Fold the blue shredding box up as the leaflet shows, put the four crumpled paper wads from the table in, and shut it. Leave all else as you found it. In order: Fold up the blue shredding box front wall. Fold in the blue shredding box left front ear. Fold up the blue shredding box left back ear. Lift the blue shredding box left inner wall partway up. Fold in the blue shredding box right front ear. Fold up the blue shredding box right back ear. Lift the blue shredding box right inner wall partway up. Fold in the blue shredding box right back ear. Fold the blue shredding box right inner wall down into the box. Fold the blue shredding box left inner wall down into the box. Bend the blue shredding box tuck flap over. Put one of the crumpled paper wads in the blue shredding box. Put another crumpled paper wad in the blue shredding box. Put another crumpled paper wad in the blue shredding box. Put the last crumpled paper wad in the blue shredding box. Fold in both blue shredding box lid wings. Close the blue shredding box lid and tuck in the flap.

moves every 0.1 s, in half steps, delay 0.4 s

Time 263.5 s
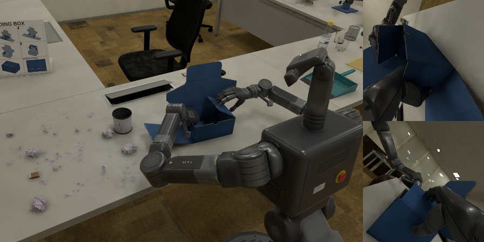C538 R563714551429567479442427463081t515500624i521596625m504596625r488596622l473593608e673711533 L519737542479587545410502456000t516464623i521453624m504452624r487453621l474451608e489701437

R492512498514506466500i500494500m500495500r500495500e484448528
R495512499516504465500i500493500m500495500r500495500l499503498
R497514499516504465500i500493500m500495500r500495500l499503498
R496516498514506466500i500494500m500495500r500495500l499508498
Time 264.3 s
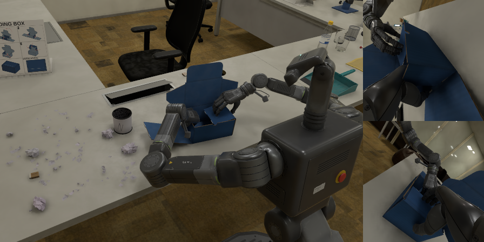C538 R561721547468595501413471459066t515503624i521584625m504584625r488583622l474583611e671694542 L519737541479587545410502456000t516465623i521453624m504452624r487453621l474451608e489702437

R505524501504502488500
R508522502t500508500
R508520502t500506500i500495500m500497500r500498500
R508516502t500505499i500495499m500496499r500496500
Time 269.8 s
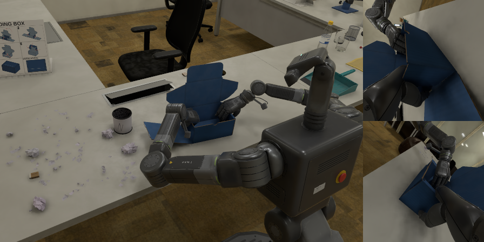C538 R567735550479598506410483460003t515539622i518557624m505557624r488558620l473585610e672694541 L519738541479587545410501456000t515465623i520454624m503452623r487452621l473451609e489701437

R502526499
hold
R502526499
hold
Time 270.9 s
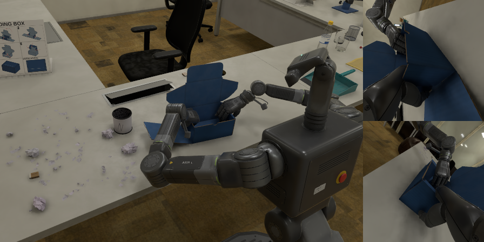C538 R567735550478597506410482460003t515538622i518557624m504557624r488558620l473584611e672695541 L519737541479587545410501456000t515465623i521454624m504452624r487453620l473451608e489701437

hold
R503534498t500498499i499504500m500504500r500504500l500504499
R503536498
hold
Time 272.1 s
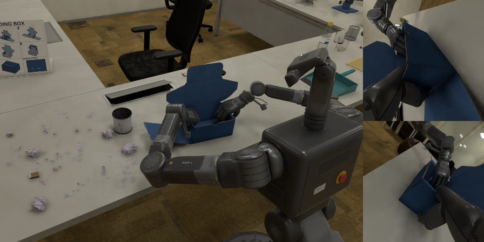C538 R566736550477597505410481461015t515532622i517562624m504562624r488563620l473586610e672695541 L519738541479587545410502456000t515465623i521454624m504452624r487453620l474451608e489702437

R504514500t500504500i501494500m500495500r500495500l499507498 L500494500t500501500i500499500r500499500l500498500
Rt500505500i500494500m500494500r500495500 L499484498503502501500t500501500i500498500m500498500r500498500l500497500
Rt500505500i500494500m500494500r500495500 L499452482503508501500t500502500i500498500m500497500r500497500l500496500
Ri500499500m500494500r500495500l500504499 L497418464500512500500t500505500i500492500m500492500r500492500l500494500
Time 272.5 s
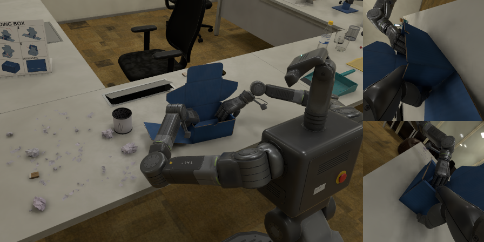C538 R566735550478597505410482461016t515530624i521562626m504561626r488562622l473583611e672695541 L519737541479587545410502456000t515466623i520453624m504452624r487452621l474451608e489702437

Rt500505498i500496498m500498498r500492500 L504402456500508500500t500510500i500484501m500484501r500484501l499483501
Rt501516494i499490496m500495497r500496499l500501500 L509404453499504498500t500509500i500483501m500484501r500488500l499486501
Rt503525489i499485494m500493495r500495498 L494416455495500491500t500505501i500488501r500490500
Rt503527488i499485494m500492496r501494497 L470430458490498483500t500500501m500495501r500493500l500493500
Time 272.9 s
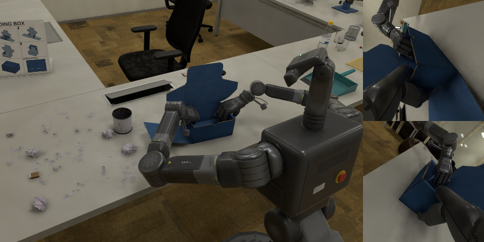C538 R566735550478597505410482460007t515534625i521556626m504556626r488557622l472588610e672695541 L519731539481586547409502459004t515469624i521450624m504449624r487449621l474448608e488700436

Ri499485494m501491496r501494498l501499500 L444456466484496474500i500498500
L430472473481496469500t500498500
L422482475480496468500
Rm500492496l500499500 L420482476483498468500e495486496
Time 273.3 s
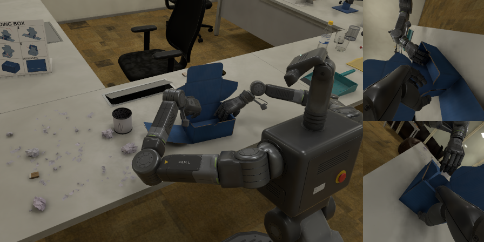C538 R566735550478597505410482460004t515536624i521555625m504555625r487555622l472590609e672695541 L518713529485588545408504461031t515478624i521432625m504432625r487434621l473433609e483692431

L412488474485498472500
L403496472486498478500
Rr501494497l500499500 L400506474492498486500
L399514477498498492500
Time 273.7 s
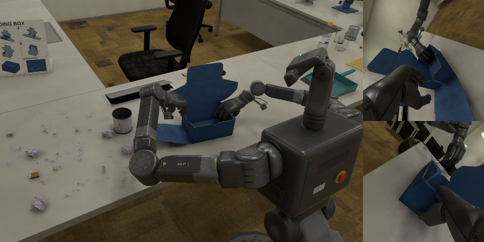C538 R566735550478597505410482460004t515536624i522555626m505555626r488555623l472588609e672695541 L504707523504594533412519457030t515476624i521431625m504431625r487430621l473428609e481689427

L398518478
L403524479501500497500
L417544483
L437568489
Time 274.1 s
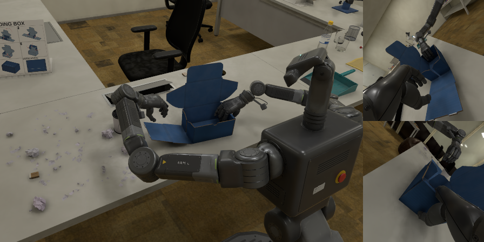C538 R566735550478597506410482460004t515536624i522555626m504555626r488555622l472587609e672695541 L484707517518595527416529455030t515476624i521431625m504431625r487430621l473428609e481687428

L466588495
L491594501
L503564501
hold
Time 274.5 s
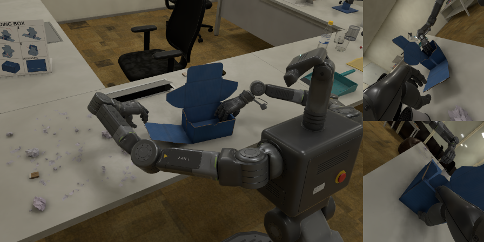C538 R566735550478597505410482460004t515536624i522555626m504555626r488555622l472586609e672695541 L464714513521594528417532455030t515476624i521431625m504431625r487430621l473428609e482684435

hold
hold
hold
hold
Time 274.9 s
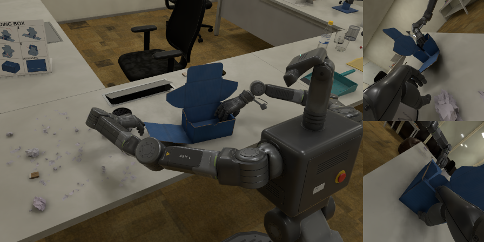C538 R566735550478597505410482460004t515536624i522555626m504555626r488555622l472586609e672695541 L462730513521594527416531455030t515476624i521431625m504431625r487430621l473428609e485688441

L503498501
L504498502
hold
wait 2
L521502496506498491500t500505500i500494500m500494500r500495500l499495500e494518471
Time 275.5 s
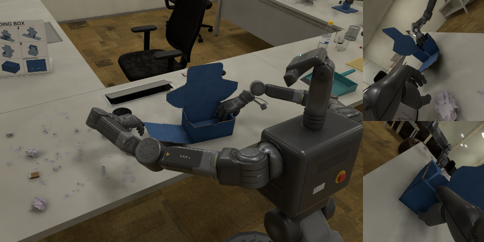C538 R566735550478597505410482460004t515536624i522555626m504555626r488555622l472586609e672695541 L462729513520594527416531455030t515476624i521431625m504431625r487430621l473428609e485688441

L543506490512496481500t500511500i500489500m500489500r500489500l500490500
L553508487514494477500t500515500i500484500m500484500r500486500l500485500
L554502488516496476500t500517500i500483500m500481501r500484500l500485499
L539478495514498480500t500518500i500483500m501479500r500483500l500486497
L522454501512502481500m500487499r500487500l500491497
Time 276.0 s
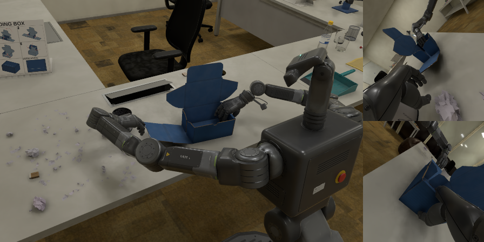C538 R566735550478597505410482460004t515536624i522555626m504555626r488555622l472586609e672695541 L463730514522593529417533455032t515477624i521430625m504430625r487429621l473427609e485689439

L523454507513504483500m500494499l500495498
L533470512512504481500
L540478516514506480500
L541478517514508480500
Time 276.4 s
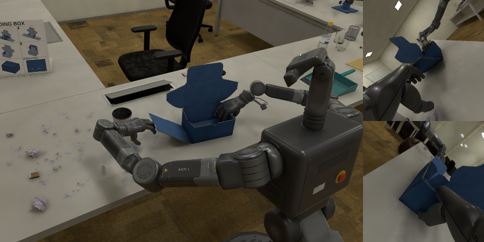C538 R566735550478597505410482460004t515536624i522555626m504555626r488555622l472586609e672695541 L473729512535585539425551457073t515496625i521409626m504409626r487410622l472408608e484698427

L551476523513510483500
L564476529510514485500e511512522
L580478536507516489500e513510525
Rr501493497l500499500 L586478537505516492500
